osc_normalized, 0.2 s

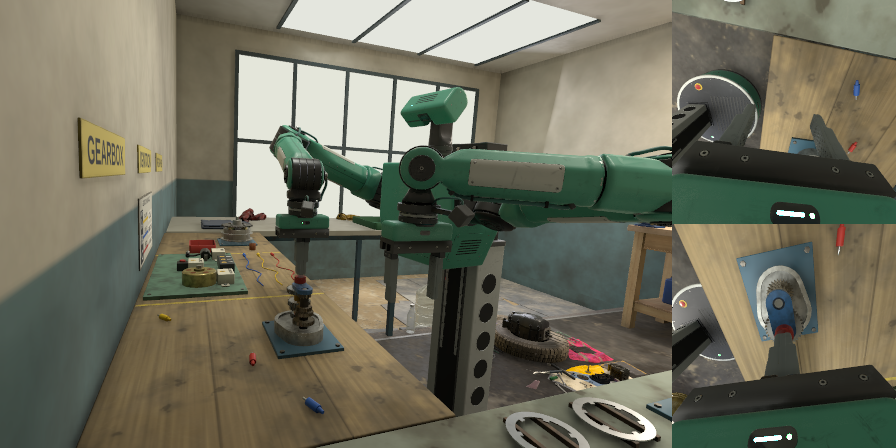R 554 118 152, 0 -1 -100, 99 -15 0, 0. L 474 398 171, 0 -1 -100, 99 -15 0, 71. Base. Camera 900 876 360, -49 -86 -12, -87 49 5

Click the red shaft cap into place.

[-0.001, -0.002, -0.025, 0.000, 0.000, 0.000, 1.00, 0.000, 0.000, 0.000, 0.000, 0.000, 0.000, -0.29, 0.000, 0.000, 0.000]
